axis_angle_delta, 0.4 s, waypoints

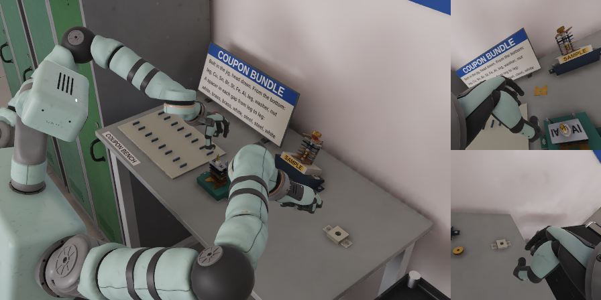R 570 -308 156, 29 24 -93, 65 -76 0, 10, tips 14 23 90, 14 56 92, 5 36 62. L 620 49 96, 8 -22 -97, -93 -37 1, 32, tips 13 -9 93, 13 -70 93, 6 -36 62. Base. Camera -45 -854 937, 48 63 -61, 80 -60 0

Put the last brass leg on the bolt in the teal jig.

right position: 0.0 0.0 0.0; gripper: 1.1; thumb: 0.0 -0.1 0.0; index: 0.0 0.0 0.0; middle: 0.0 0.0 0.1
left position: 4.9 0.1 -2.8; rotation: -0.11 -0.09 0.99 28.0; gripper: 3.4; thumb: 0.0 0.1 0.0; index: 0.0 -0.1 0.0; middle: 0.0 0.0 0.0
base: 0.0 0.0 0.0
